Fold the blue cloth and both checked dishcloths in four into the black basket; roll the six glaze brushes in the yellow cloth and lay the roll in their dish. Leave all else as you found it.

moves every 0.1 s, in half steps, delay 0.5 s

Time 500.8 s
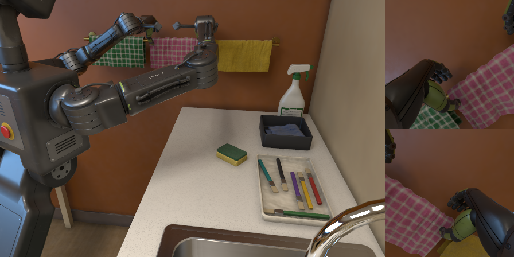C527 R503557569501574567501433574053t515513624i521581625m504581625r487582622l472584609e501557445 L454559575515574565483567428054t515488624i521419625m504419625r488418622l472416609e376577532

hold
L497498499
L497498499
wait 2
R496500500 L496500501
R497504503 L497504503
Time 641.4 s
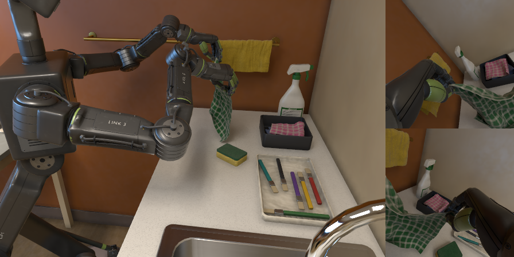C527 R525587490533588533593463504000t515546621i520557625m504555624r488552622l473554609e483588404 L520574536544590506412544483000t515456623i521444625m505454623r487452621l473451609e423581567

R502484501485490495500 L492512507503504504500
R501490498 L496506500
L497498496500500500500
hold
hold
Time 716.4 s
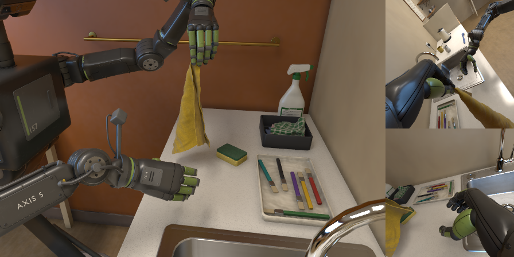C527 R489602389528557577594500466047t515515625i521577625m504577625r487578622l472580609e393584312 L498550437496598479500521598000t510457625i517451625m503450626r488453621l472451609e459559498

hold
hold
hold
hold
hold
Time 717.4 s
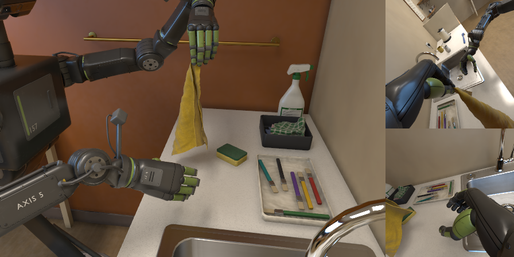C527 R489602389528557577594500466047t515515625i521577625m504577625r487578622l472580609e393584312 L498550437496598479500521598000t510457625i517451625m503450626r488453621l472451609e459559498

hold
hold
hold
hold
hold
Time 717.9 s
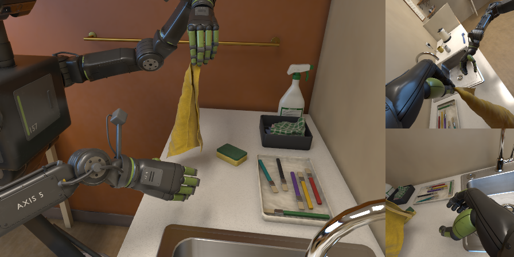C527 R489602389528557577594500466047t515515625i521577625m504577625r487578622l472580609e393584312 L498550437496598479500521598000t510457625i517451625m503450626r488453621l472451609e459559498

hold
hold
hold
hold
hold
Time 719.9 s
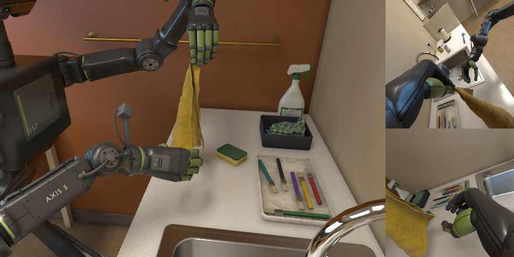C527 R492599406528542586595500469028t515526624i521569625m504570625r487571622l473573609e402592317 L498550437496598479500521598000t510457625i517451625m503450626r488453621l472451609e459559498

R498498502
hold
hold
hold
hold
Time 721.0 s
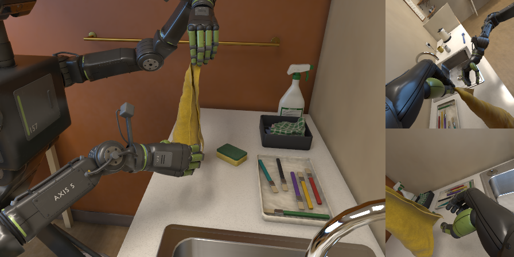C527 R493598410528538588595500470031t515524624i521570625m504570625r487571622l473573609e405595320 L498550437496598479500521598000t510457625i517451625m503450626r488453621l472451609e459559498

hold
hold
hold
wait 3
R502498510t500501500r500497500l500497500
R508500518t500507499i500498500m500499500
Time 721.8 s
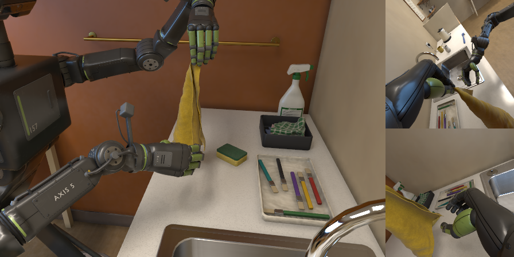C527 R493598410528538588595500470031t515524624i521570625m504570625r487571622l473573609e405595320 L498550437496598479500521598000t510457625i517451625m503450626r488453621l472451609e459559498

R510502522502500500500t500502500i500497500m500497500
R508502520t500508498i500496499
R506500520t500499500i500499500e518500512
R504500522
R504500522
R504500522
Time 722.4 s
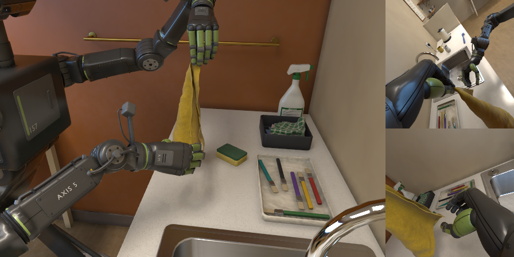C527 R494598412528538588595500470029t515526624i521570625m504570625r487568622l473571609e406596321 L498550437496598479500521598000t510457625i517451625m503450626r488453621l472451609e459559498

R504500522
R502500520
R500498514
hold
hold
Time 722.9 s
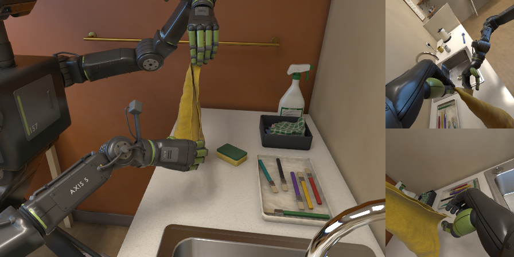C527 R496599417528537589595500470025t515527624i521567625m504567625r487568622l473570609e411598325 L498550437496598479500521598000t510457625i517451625m503450626r488453621l472451609e459559498

hold
Rr500497500l500497500
Rt500505499i500497500m500499500
Rt500499500i500499500m500500501r500498500l500498500
Rt500507498i500497499m500498499
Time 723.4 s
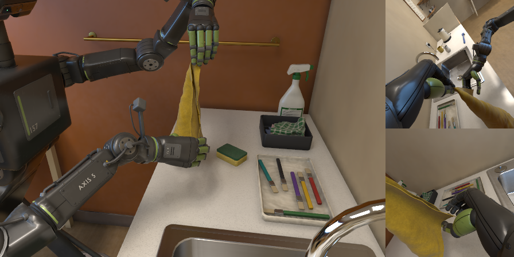C527 R497599421528537588595500470025t515527624i521567625m504567625r487568622l473570609e413600328 L498550437496598479500521598000t510457625i517451625m503450626r488453621l472451609e459559498

Rt500498501i500501500m500499500
Rt500506499i500496499m500498499
Rt501512497i500493498m500497499
Rt500498501i500502501m500501501
Rt500501500i500501500m500499500r500498500l500498500
Rt499493502i500504501m500501501
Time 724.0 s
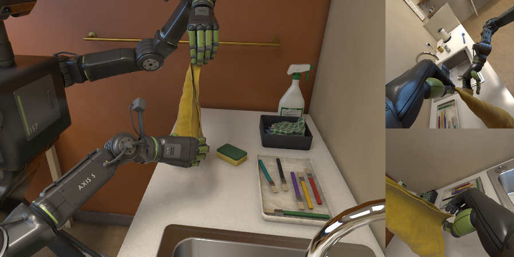C527 R497599421528537589595500470019t515531623i521565625m504566625r487565622l473567609e413600328 L498550437496598479500521598000t510457625i517451625m503450626r488453621l472451609e459559498

Rt500505499i500498500m500498500
Rt501512496i500494499m500497499
Rt502519493i499490497m500495498
Rt500497501i500501500m500499500
Rt499488504i500505502m500502501r500496500l500495500
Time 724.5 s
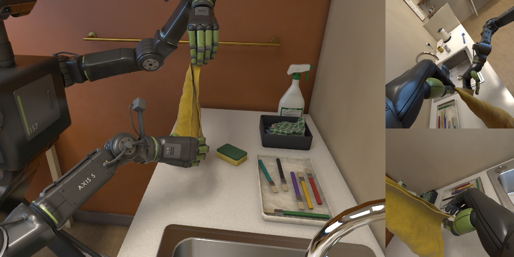C527 R497599421528537589595500470015t515534623i521564624m504565625r487564622l473566609e413600328 L498550437496598479500521598000t510457625i517451625m503450626r488453621l472451609e459559498

Rt500496502i500500501m500501501r500495500
Rt501510497i500494498m500497499
Rt502518493i500490496m500495498l500498500
Rt499496502i500501501m500500501r500498500l500498500
Rt500499501i500499501m500500501
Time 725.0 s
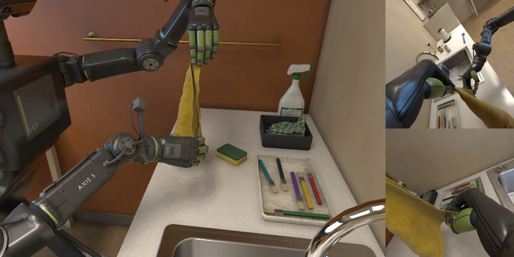C527 R497599421528537589595500470004t516541621i521560624m504562624r488563622l473565609e413600328 L498550437496598479500521598000t510457625i517451625m503450626r488453621l472451609e459559498

Rt501507497i500494498m500498499
Rt502515494i500490497m500495498r500498500l500498500
hold
hold
Rm500498500r500499500l500499500
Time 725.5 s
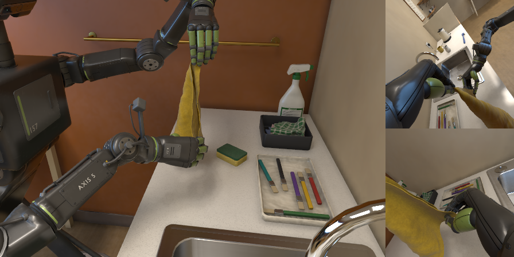C527 R497599421528537589595500470002t516542622i521559624m504560625r488558622l473559609e413600328 L498550437496598479500521598000t510457625i517451625m503450626r488453621l472451609e459559498

Ri499491497r500499500l500499500
Rt502511496
Rm500498499r500499500l500499500
Rt502512495i499490496r500499500l500499500
Rm500497499r500498500l500498500
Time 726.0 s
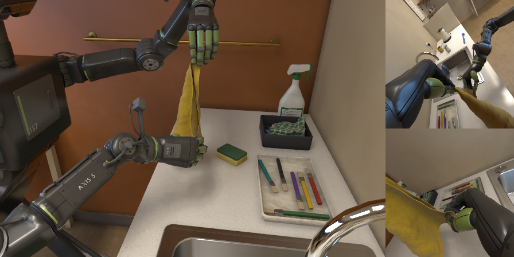C527 R497599421528537589595500470000t516546621i522557625m504556623r488555622l473557609e413600328 L498550437496598479500521598000t510457625i517451625m503450626r488453621l472451609e459559498

hold
hold
R498498500498500500500 L498498502500498500500
R502490490490498500500 L504498506500490498500
R508480480484496500500 L510500508498482498500
R510478478480496500500 L512502510498478498500
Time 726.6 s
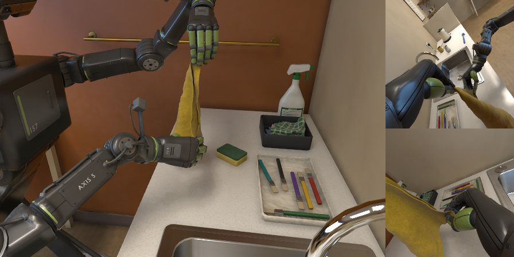C527 R497599421528537589595500470000t516546621i522557625m504555624r488553622l473555609e413600328 L498550437496598479500521598000t510457625i517451625m503450626r488453621l472451609e459559498

R512478478478498500500 L514504510498476498500
R512480480478498500500 L514504508498478498500
R512480478478496500500 L516504510498476498500
R512480480478496500500 L516506508498476498500
R512478482480498500500 L516508508498478498500
R512480484480496500500 L516508508498478498500
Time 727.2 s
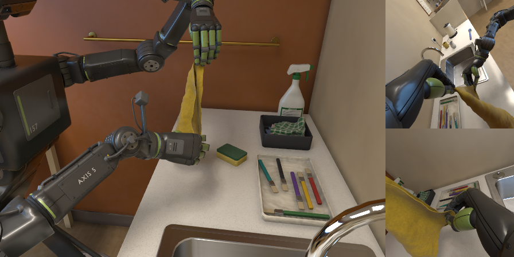C527 R499597417526546585596497472000t516546621i522557625m504555624r488552622l473554609e414593326 L501550438500598478488521597000t510457625i517450625m503450626r488453621l472451609e459561501

R514480484478496500500 L516508508498476496500
R514480486478496500500e514466510 L516508508498476496500
R514482486480498500500e514466510 L518510508498476498500
R516482488480498498500 L518510508498476498500
R516486488478498500500 L518512508498476498500
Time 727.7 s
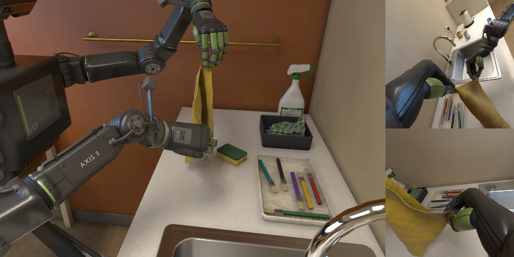C527 R503592411524562574597492475000t516546621i522557625m504555624r488552622l473554609e417583325 L506552440506597478468523592000t511457625i517450625m503450626r488453621l472451609e459565506

R516478490478498498500 L518508506498478498500
R516484490480500496500 L518514506498478498500
R518486492480500494500 L520514506498476496500
R518484490478500494500 L520516506498476496500
R518484492478500496500 L520518508498478498500
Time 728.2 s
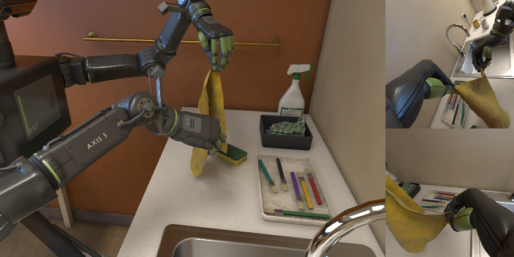C527 R507589406522576561597487481000t516546621i522557625m504555624r488552622l473554609e420574327 L512556442513597478448525582000t511457625i517450625m503451626r488453621l472451609e458569509

R518484492480502496500 L520520508498478498500
R520486492480502496500 L520520506498476498500
R520486492478500496500 L522522504498476498500
R520486494478500496500 L522524504498476496500
R520486492480500496500 L522526506498476496500
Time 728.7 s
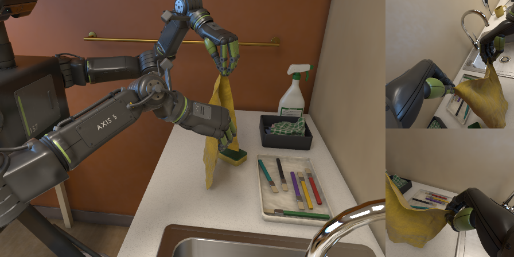C527 R512585403524585546597481484000t516546621i522557625m504555624r488552622l473554609e424568331 L518559444520596480434528570000t511457625i517450625m503451626r488453621l472451609e458572511

R520488494480500494500 L522526506498476498500e500506500
R522486494480500494500 L524528504498478498500e500510496
R522488496478500496500 L524528504498478496500e502514490
R522490496478500496500 L524532504500476498500
R524488498480500494500 L524530506498476498500
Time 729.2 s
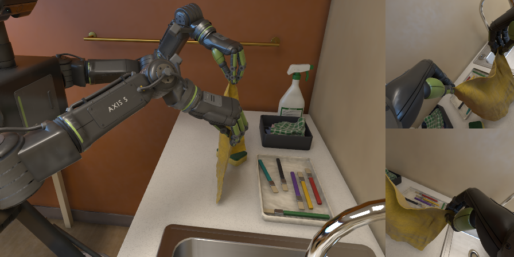C527 R519581399528592526596474489000t516546621i522557625m504555624r488552622l473554609e428563337 L525566445526595484420531551000t511457625i517450625m503451626r488453621l472451609e458576512

R522490498482502496500 L522528504498478496500
R512494500488502498500 L512516502500486498500
L502504500
hold
hold
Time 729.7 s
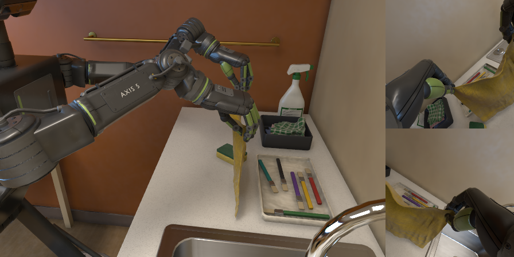C527 R526579397532595508595469495000t516546621i522557625m504555624r488552622l473554609e431559343 L533575447531594489411533532000t511457625i517450625m503451626r488453621l472451609e458579511

hold
R498498500
hold
hold
hold
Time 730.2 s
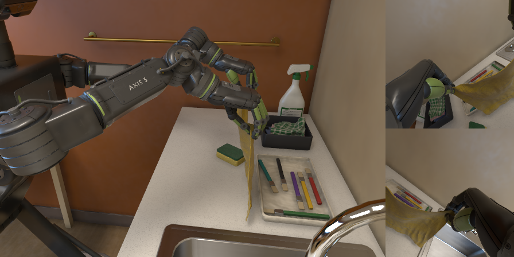C527 R530578396534594499594466497000t516546621i522557625m504555624r488552622l473554609e433557347 L536579448533594492409534522000t511458625i517450625m503451626r488453621l472451609e458581509

hold
hold
hold
hold
hold
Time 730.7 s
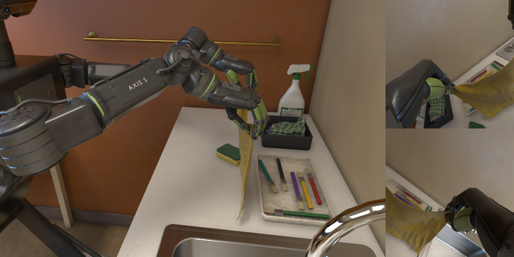C527 R530578396534594499594466497000t516546621i522557625m504555624r488552622l473554609e433557347 L536579448533594492409534522000t511458625i517450625m503451626r488453621l472451609e458581509

hold
hold
hold
hold
hold
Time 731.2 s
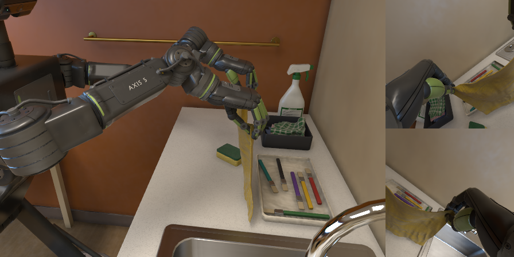C527 R530578396534594499594466497000t516546621i522557625m504555624r488552622l473554609e433557347 L536579448533594492409534522000t511458625i517450625m503451626r488453621l472451609e458581509

hold
hold
hold
hold
hold
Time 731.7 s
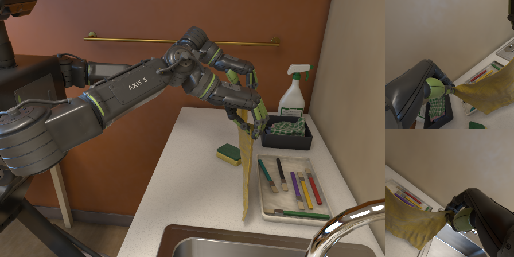C527 R530578396534594499594466497000t516546621i522557625m504555624r488552622l473554609e433557347 L536579448533594492409534522000t511458625i517450625m503451626r488453621l472451609e458581509

hold
hold
hold
R506508498500498498500 L508504508
R512518496 L516512514
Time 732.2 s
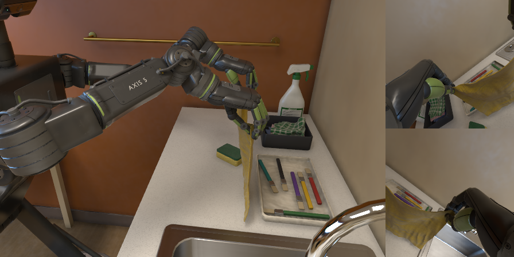C527 R530578396534594499594466497000t516546621i522557625m504555624r488552622l473554609e433557347 L536579448533594492409534522000t511458625i517450625m503451626r488453621l472451609e458581509

R506524498500500498500 L508520512498502500500
R494526500 L494524506498502498500
R482526502500500496500 L482524504500500496500
R476524502e492508484 L474524502
R476524502 L474524502500500498500
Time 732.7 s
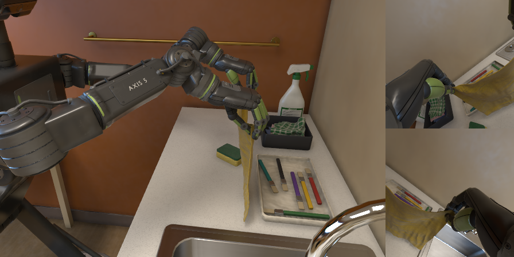C527 R530578396534594499594466498000t516546621i522557625m504555624r488552622l473554609e434558347 L537580448533594492409534522000t511458625i517450625m503451626r488453621l472451609e458581509

R478522502500500498500 L476524504498500498500
R478524502 L476524504
R476520504500500498500 L474520504500500498500
R474518504 L472520504500500498500
R472520502500500498500 L472520504
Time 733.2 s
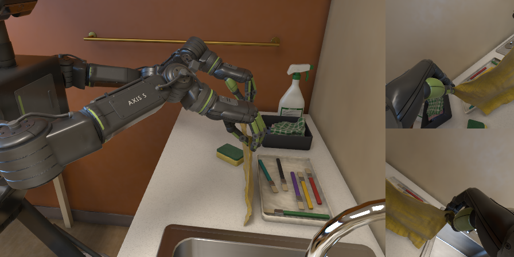C527 R529586396536593499593464498000t516546621i522557625m504555624r488552622l473554609e432561344 L536587450535593492409536523000t511458625i517450625m503451626r488453621l472451609e456587513

R474520502500500498500 L472520504500500498500
R474520502500500498500 L472520504
R474520504500500498500 L474520504500500498500
R474522504 L474520504e488512518
R474522504500500498500 L474522502500500498500
